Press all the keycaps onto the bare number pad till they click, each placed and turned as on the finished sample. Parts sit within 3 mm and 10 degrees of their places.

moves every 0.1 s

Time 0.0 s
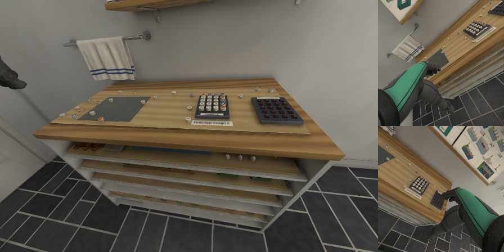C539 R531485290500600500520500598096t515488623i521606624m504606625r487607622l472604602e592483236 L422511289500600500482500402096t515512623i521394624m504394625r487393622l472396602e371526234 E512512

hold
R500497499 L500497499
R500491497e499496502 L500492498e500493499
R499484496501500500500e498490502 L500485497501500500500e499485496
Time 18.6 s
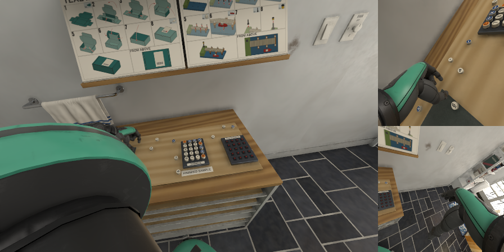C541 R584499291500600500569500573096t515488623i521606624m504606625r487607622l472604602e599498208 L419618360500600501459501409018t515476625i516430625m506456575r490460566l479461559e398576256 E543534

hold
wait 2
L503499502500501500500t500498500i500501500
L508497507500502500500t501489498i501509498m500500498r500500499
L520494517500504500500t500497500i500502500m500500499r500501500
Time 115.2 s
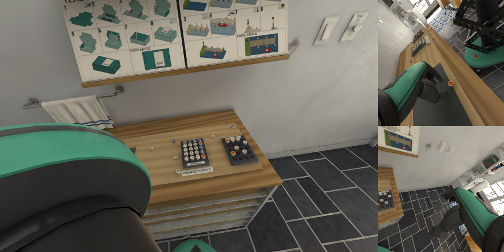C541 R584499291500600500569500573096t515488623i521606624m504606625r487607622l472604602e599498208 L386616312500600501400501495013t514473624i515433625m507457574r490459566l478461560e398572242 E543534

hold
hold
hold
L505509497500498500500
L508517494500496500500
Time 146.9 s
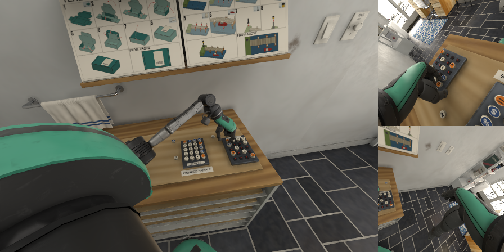C541 R584499291500600500569500573096t515488623i521606624m504606625r487607622l472604602e598498208 L530616356492600502405492529016t515473625i514427627m507456574r490460566l479461559e447583316 E543534

L438490506499489494500i501506499
L427493506499487495500i501507499e437494474
L421495507499487496500e441493468
L421498507499487498500e450495464
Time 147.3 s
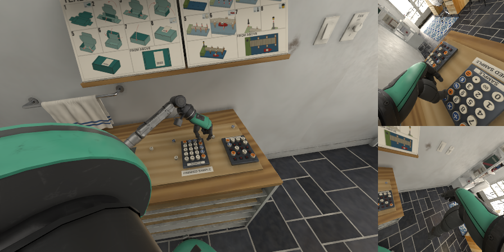C541 R584499291500600500569500573096t515488623i521606624m504606625r487607622l472604602e599498208 L504613359500600501401500513013t515473625i515433626m507456574r490460566l479461559e423581307 E543534

L421499508499486500500e461498462
L420500509499486501500
L419500509500486501500
L419501509500486501500
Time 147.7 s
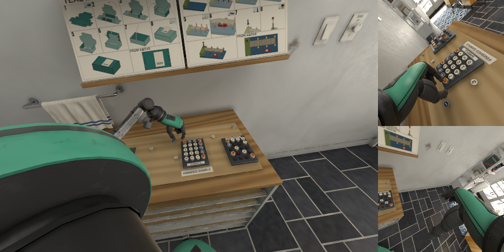C541 R584499291500600500569500573096t515488623i521606624m504606625r487607622l472604602e599498208 L472613362501600500400501494013t515473625i515434626m507456574r490460566l479461559e410581292 E543534

L419500508500485501500
L419500509499485501500
L418501509499486501500
L418501509499486501500
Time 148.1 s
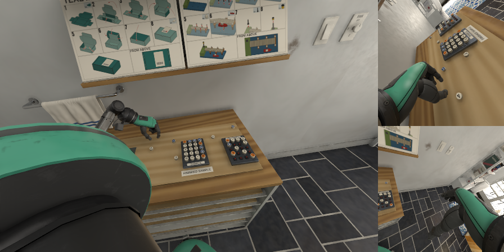C541 R584499291500600500569500573096t515488623i521606624m504606625r487607622l472604602e599498208 L440613366501600500403501474013t515473625i515434626m507456574r490460566l479461559e405581283 E543534

L418502508500486501500
L418503508500485501500
L418505508500485501500
L421507508500486501500
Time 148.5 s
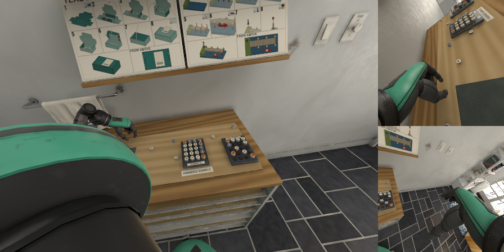C541 R584499291500600500569500573096t515488623i521606624m504606625r487607622l472604602e599498208 L408614369501600500411501455013t515473625i515434626m507456574r490460566l479461559e402578283 E543534

L430508507500488501500
L442508505500490501500
L462506503500493501500
L480505501500496501500
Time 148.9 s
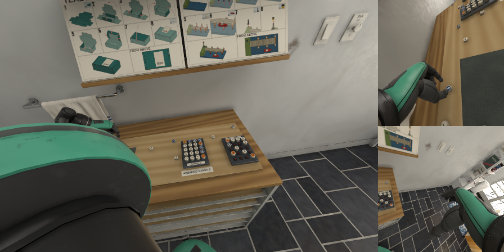C541 R584499291500600500569500573096t515488623i521606624m504606625r487607622l472604602e599498208 L385616372501600501417501444013t515473625i515434626m507456574r490460566l479461559e400572288 E543534

L493503500
hold
hold
hold
hold
